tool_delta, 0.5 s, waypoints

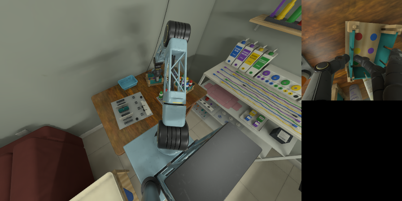R 62 861 905, -3 99 14, -24 -14 96, 11, tips 0 -17 175, 30 113 166, 0 16 178, -30 111 168. Camera 949, 0 82 57, 100 0 0

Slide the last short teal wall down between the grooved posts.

R559462458501501496501t500499500i500511491m500500500r500513490
